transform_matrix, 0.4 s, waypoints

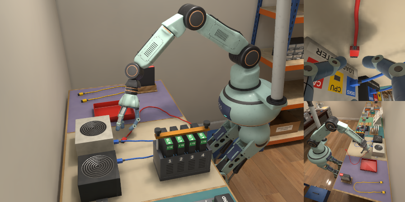R 611 177 61, 27 42 -87, -51 83 24, 69, tips 0 -22 147, 19 11 147, -71 41 146. Base. Camera 693 1175 757, -17 -85 -49, -98 21 -2
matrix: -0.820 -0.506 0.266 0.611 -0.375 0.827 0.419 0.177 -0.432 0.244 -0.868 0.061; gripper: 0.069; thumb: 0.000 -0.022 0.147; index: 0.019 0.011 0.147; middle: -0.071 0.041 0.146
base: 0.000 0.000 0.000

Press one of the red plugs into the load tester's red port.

matrix: -0.820 -0.506 0.266 0.611 -0.374 0.827 0.419 0.177 -0.432 0.244 -0.868 0.061; gripper: 0.048; thumb: 0.000 -0.023 0.147; index: 0.020 0.012 0.147; middle: -0.043 0.025 0.150
